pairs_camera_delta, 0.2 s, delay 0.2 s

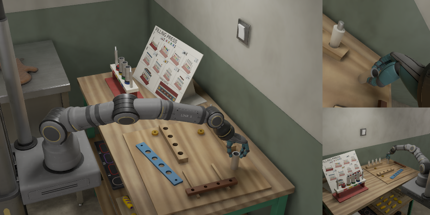R 287 179 1595, 0 84 54, 99 -6 9, 24, tips 13 19 105, 18 55 106, 4 56 106. Base. Camera 1085, 0 -84 -54

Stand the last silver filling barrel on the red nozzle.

position x=-16 y=-18 z=+9 rotation rx=-0.1 ry=-0.4 rz=-0.3 grip=-16 thumb thumb_x=+1 thumb_y=+12 thumb_z=-2 index index_x=-1 index_y=-7 index_z=-1 middle middle_x=+0 middle_y=-2 middle_z=-1 | base forward=+0 left=+0 turn_left=+0.0
